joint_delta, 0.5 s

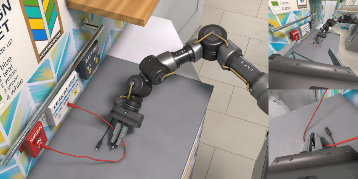R joints 95 39 -102 94 -31 23 -105, 599 -97 898, 11 78 -62, 99 -14 0, 11. L joints 72 61 -26 115 -63 22 -97, 516 246 1155, 41 -86 -30, -91 -37 -20, 110. Torso joints 608. Camera 253 537 2020, 26 -60 -76, -93 -38 -2

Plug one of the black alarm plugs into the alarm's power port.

R562533520600477313709489 L505499499498497501501500 T498
